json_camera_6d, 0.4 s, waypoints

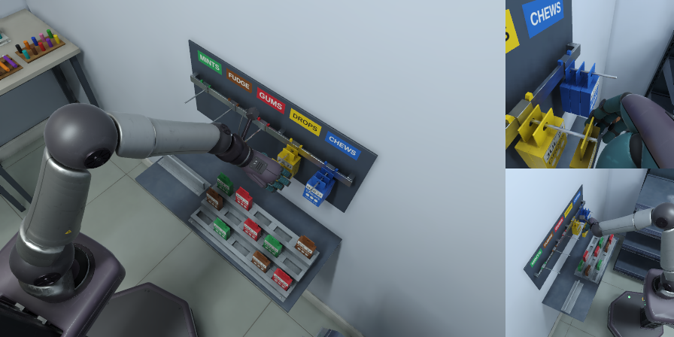R 67 5 989, 29 14 95, 78 54 -31, 53, tips 15 12 124, 21 80 125, 4 80 125, -12 75 122, -27 76 109. Base. Camera 1144, 4 -56 -83
{"arm": {"position": [0.067, 0.005, 0.989], "rotation": [0.558, -0.828, -0.051, 0.778, 0.544, -0.313], "gripper": 0.053, "thumb": [0.015, 0.012, 0.124], "index": [0.021, 0.080, 0.125], "middle": [0.004, 0.080, 0.125], "ring": [-0.012, 0.075, 0.122], "little": [-0.027, 0.076, 0.109]}, "base": [0.000, 0.000, 0.000]}

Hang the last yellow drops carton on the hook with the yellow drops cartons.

{"arm": {"position": [0.087, -0.011, 1.008], "rotation": [0.558, -0.829, -0.047, 0.780, 0.543, -0.311], "gripper": 0.038, "thumb": [0.015, 0.023, 0.123], "index": [0.021, 0.075, 0.124], "middle": [0.004, 0.075, 0.125], "ring": [-0.012, 0.074, 0.122], "little": [-0.027, 0.076, 0.109]}, "base": [0.000, 0.000, 0.000]}
